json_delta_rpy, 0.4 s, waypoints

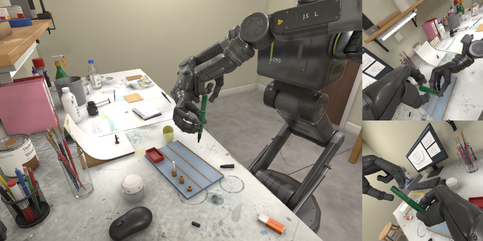R 510 -5 163, -13 97 -22, 99 15 4, 11, tips 15 32 124, 21 57 126, 4 58 125, -12 57 122, -28 54 109. L 506 14 252, 1 -15 -99, -82 57 -10, 26, tips 15 -26 124, 23 -67 126, 7 -68 125, -10 -40 66, -21 -40 59. Base. Camera 898 478 511, -48 -73 -48, -82 57 -4

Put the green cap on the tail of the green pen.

{"right": {"grip": 0.00, "thumb": {"thumb_x": 0.5, "thumb_y": 20.9, "thumb_z": -7.7}, "index": {"index_x": -1.0, "index_y": -12.4, "index_z": -5.0}, "middle": {"middle_x": 0.1, "middle_y": -6.6, "middle_z": -3.5}, "ring": {"ring_x": -0.4, "ring_y": -1.7, "ring_z": -0.6}, "little": {"little_x": 0.1, "little_y": 0.0, "little_z": 0.0}}, "left": {"position": {"x": 0.3, "y": 4.0, "z": 25.5}, "thumb": {"thumb_x": -0.1, "thumb_y": 0.1, "thumb_z": 0.0}, "index": {"index_x": 0.0, "index_y": 0.1, "index_z": 0.0}, "middle": {"middle_x": 0.0, "middle_y": -0.1, "middle_z": 0.0}, "ring": {"ring_x": -0.1, "ring_y": 0.1, "ring_z": 0.2}, "little": {"little_x": -0.5, "little_y": -0.1, "little_z": -0.8}}, "base": {"forward": 0.0, "left": 0.1, "turn_left": 0.0}}
